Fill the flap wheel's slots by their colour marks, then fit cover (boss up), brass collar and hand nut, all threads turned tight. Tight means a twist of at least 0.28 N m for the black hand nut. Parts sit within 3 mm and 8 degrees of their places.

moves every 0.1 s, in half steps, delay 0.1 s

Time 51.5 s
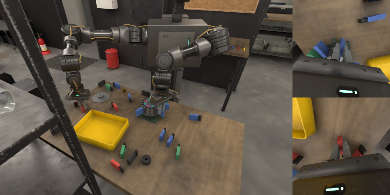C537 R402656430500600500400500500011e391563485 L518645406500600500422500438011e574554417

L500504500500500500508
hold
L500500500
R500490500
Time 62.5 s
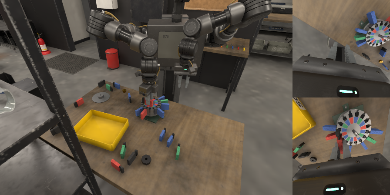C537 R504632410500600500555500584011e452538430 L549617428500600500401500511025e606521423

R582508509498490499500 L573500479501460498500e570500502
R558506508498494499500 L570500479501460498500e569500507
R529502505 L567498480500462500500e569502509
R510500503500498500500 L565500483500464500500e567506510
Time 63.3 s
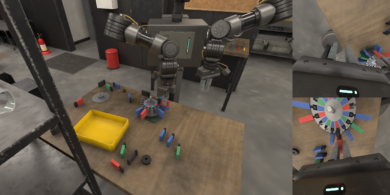C537 R523634412500600500548500588011e468540425 L575618420499600500408499462025e632523425

hold
hold
hold
R500506500
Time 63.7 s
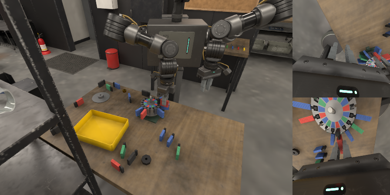C537 R523634412500600500548500588011e468540425 L576618420500600499408500460025e633523425

R500514500
R499520502
R500524500
R500530500
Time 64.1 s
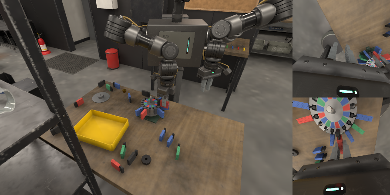C537 R523636412500600500548500588011e468542424 L576618420500600499408500461025e633523425

R500536500e508518493
R502536501e503522493
R500532500e503524493
R500522500e501516496
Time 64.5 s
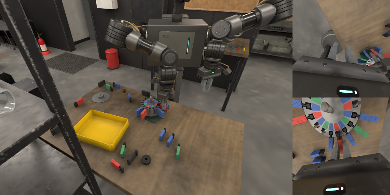C537 R523643412499600500548500588011e469546423 L576618420500600499408500461025e633523425

R500514500500500500510
R500506500500500500508
hold
hold
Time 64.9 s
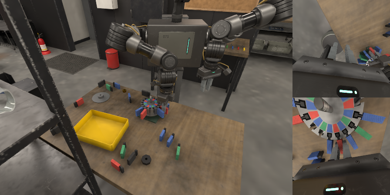C537 R523646412500600500548500588015e470549422 L576618420500600499408500461025e633523425

hold
hold
R499494502
R500480503
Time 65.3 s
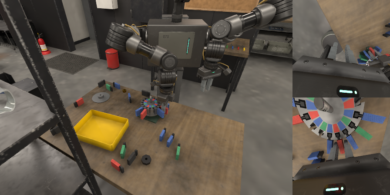C537 R523646412500600500548500588019e470549422 L576618420500600499408500461025e633523425

R500462500500498500500
R497442500500490500500
R493426502500482500506
R485416503500474500500
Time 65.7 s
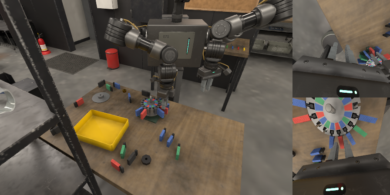C537 R523638412500600500544500590019e469544424 L576618420500600499408500461025e633523425

R477418507500468500500e472434532
R460428509500464500500e460440534
R446438510502462501500e446450536
R430458513503462500500e434468534 L500500500
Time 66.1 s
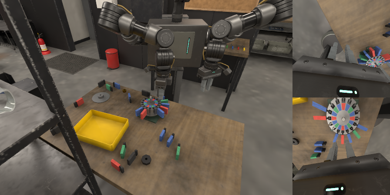C537 R517622414500600499523501597025e463531430 L576618420500600499408500461025e633523425

R421476516500462500500e428480535
R417490518500464500500e424490534
R414498518500464500500e426496535
R418500516502466501500
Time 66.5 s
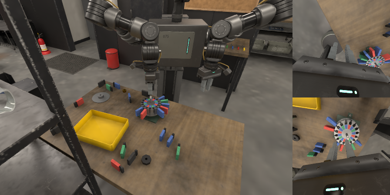C537 R501617417500600500497500600025e448527437 L576618420500600499408500461025e633523425

R426500515502468501500
R443500511500476500500
R460500509500484500500
R481500505500492500500
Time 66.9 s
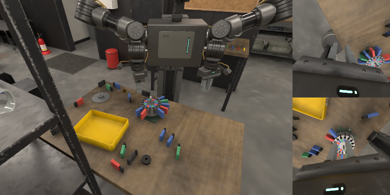C537 R487618420500600500477500597025e435527443 L576618420500600499408500461025e633523425

hold
hold
hold
R500500500
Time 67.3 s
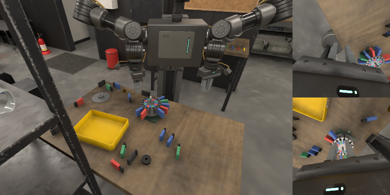C537 R486617420500600500475500597025e433527445 L576618420500600499408500461025e633523425

B500500503
B500500512
B500500525
L504500501 B500500538
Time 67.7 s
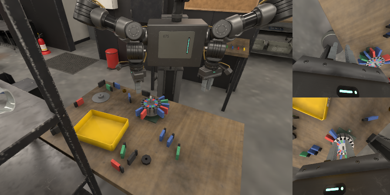C537 R488618419500600500473500596025e434527443 L578617421500600499409500459025e634523426

R506498499 B500500549
R506498499499498502500 B500500557
L502500501500498500500 B500500566
B500500572
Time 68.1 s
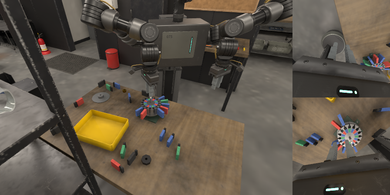C537 R505617411500600500458500591025e446527429 L594618427500600499416500445025e647523439

R502500501 L502500501 B500500576
B500500575
B500500576
B500500572
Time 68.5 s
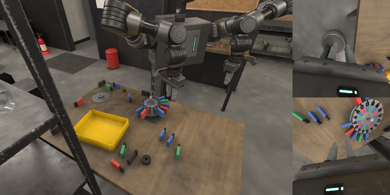C537 R532618404500600500438500579025e471527409 L615618440500600500432500427025e664523463

B500500567
B500500559
B500500549
R498500499 B500500538
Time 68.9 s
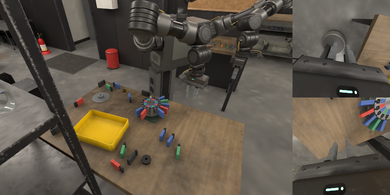C537 R556617404500600500424500565025e496527396 L630618455500600500447500415025e674523488

B500500526
R496500499 L497498497 B500500514
R496500499 L497498497500502500500 B504500503
R496500499 B516500499
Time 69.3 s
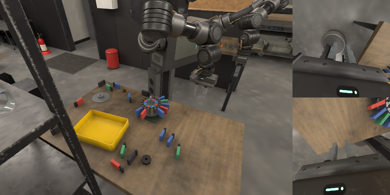C537 R564617405500600499420500560025e507527392 L635618460500600500453500412025e677523499

B531500499
B545500500
B554500500
B557500500
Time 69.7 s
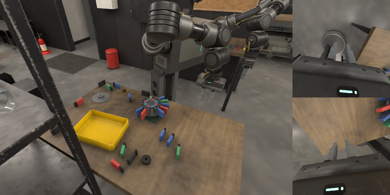C537 R571617393500600499420501560025e513527382 L642617448501600499452499412025e683523489

B555500500
B550500500
R496496505500500500500 B539500500
B525500500
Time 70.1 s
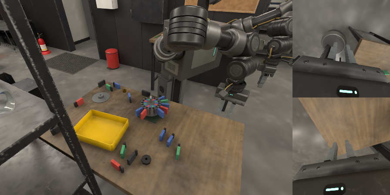C537 R584618373500600500420500560025e526527362 L655618428500600500452500412025e696523469

B509500499
B501500496
B499500490
B500500482
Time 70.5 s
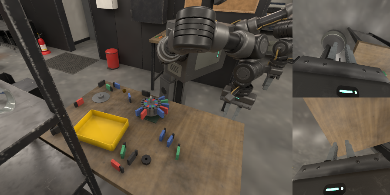C537 R586617370500600500421500561025e529527357 L657617425500600500451500413025e699523463

B500500475
L501504493 B500500469
B500500463
R495498503 B500500457
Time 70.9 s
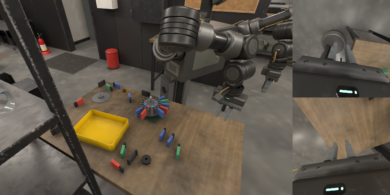C537 R576618368500600500426500567025e520527360 L652618417500600500444500417025e697523454

R496498502500502500500 B500500451
L498500499 B500500445
B500500440
B500500434
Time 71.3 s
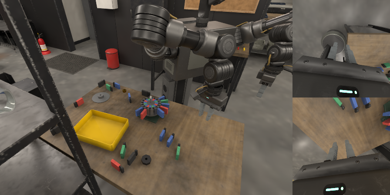C537 R557617369500600500438500578025e502527369 L639618406500600499432500426025e691523436

R497500503 B500500431
L499498502 B500500427
B500500425
B500500421
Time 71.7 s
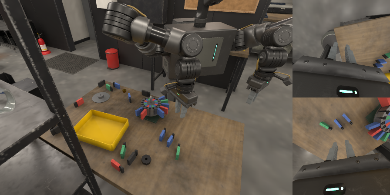C537 R531618375500600500456500590025e478527385 L620618393500600499418500442025e677523413

B500500419
B500500418
B500500416
B500500416
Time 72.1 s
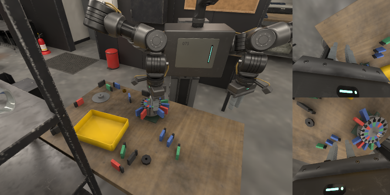C537 R504618388500600500479500598025e455527411 L594618384500600500407500464025e655523389

B500500414
B500500416
B500500417
B500500418
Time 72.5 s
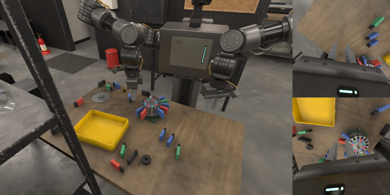C537 R480618407500600500504500600025e439527442 L567618381500600500401500489025e626523371

B500500420
B500500424
B500500426
B500500430
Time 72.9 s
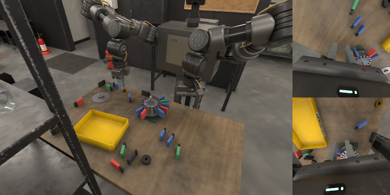C537 R463618431500600500528500596025e431527475 L541618385500600500401500513025e596523361

B500500435
B500500440
B500500445
B500500449
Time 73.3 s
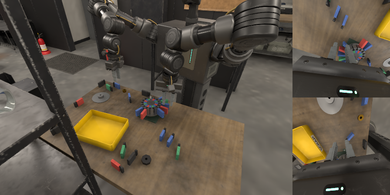C537 R454618453500600500546500589025e431527503 L521618393500600500405500532025e570523358

B500500456
B500500462
B500500468
B500500474
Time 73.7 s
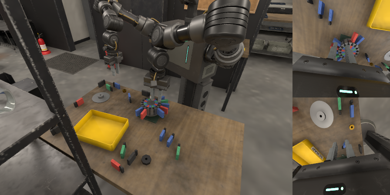C537 R450618468500600500557500582025e434527522 L509618400500600500410500544025e552523360

R500500497 L503500500 B500500482
B500500488
L503500497
R501498498
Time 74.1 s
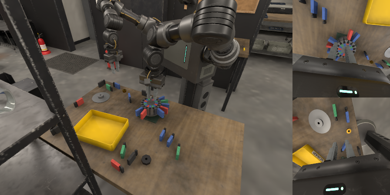C537 R449618474500600500561500579025e436527530 L505618403500600500412500548025e544523361

hold
hold
hold
hold
R498518512 L507512488
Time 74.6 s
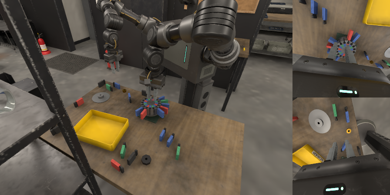C537 R449617474500600500561500579025e436527530 L505618402500600500412500548025e544523361

R494538523 L514528473500498500500
R489566540 L522548453
R484584552 L525560440500496500500
R484594559 L531570430
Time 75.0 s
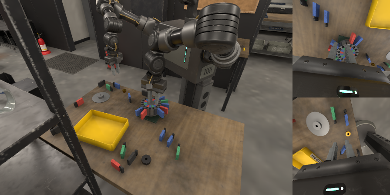C537 R448624478500600500561500579025e434532533 L507623398500600500412500547025e546527356

R485588557e477562541 L532572428500496500500
R490572548e484548536 L535572428500496500500
R492550535 L533566434500496500500
R496526517 L526552449
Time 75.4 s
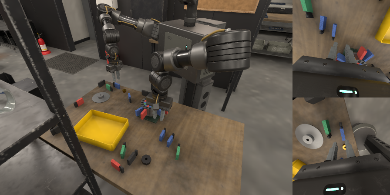C537 R445642489500600500561500579025e429545541 L514637383500600500411500545025e553539346

L518536465500498500500e521524483
L509518482
hold
L500500500
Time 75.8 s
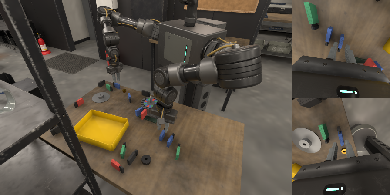C537 R445645491500600500561500579025e428547542 L517645375500600501410500544025e558545341

hold
hold
L500514500
L500530500499502502500
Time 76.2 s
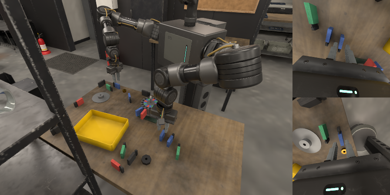C537 R445645491500600500561500579025e428547542 L517645375500600500410500544025e558546341

L498544499
L498546499500502500500
L500538500
L500526500
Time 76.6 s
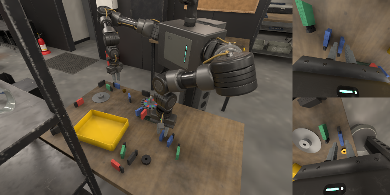C537 R445645491500600500561500579025e428547542 L517653375500600500410500545025e556551341

hold
hold
L500500500
L500500500500500500475
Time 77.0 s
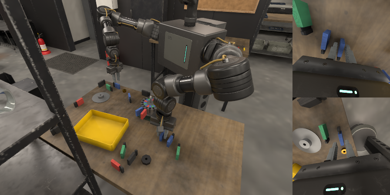C537 R445645491500600500561500579025e428547542 L517656375500600500411500545025e555554340

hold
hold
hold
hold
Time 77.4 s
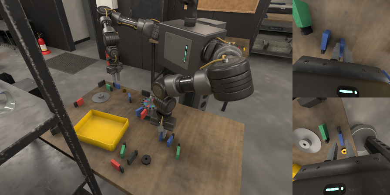C537 R445645491500600500561500579025e428547542 L517656375500600500411500545011e555554340

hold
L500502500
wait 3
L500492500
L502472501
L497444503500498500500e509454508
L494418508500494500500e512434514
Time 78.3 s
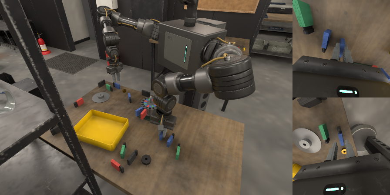C537 R444645491500600500561500579025e428547542 L517653375500600500411500545011e556552341

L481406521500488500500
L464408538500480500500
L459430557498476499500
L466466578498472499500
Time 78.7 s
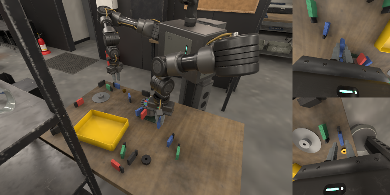C537 R445645491500600500561500579025e428547542 L512635380499600500406499535011e556539345

L476498588500472500500
L474514587503474500500e425500545
L469514567503478500500
L463504542500482500500
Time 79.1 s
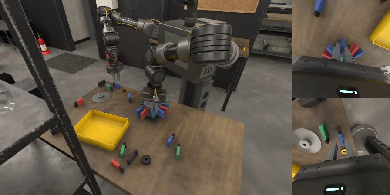C537 R445645491500600500561500579025e428547542 L507634397500600500402500518011e542536354

L470496522
L485494509500496500500
hold
L501500498
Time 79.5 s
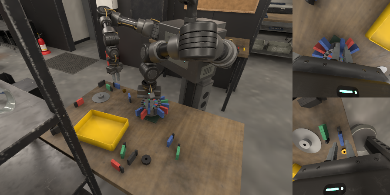C537 R444645491500600500561500579025e428547542 L502634401500600499401500511011e535535359

hold
hold
hold
R500516500 L500506500502500501500
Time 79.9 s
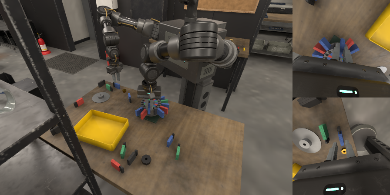C537 R444645491500600500561500579025e428547542 L502634401500600499401500511011e535536359

R500532500499498502500 L500514500
R502544501 L501520498
R500544500 L500524500
R500538500 L500530500
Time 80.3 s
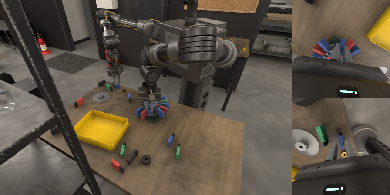C537 R445652491499600500560500580025e427551541 L502637401500600500401500511011e535538358

R500526500500500500475 L500538500
R500512500 L500536500
L500532500
R500500500 L500522500
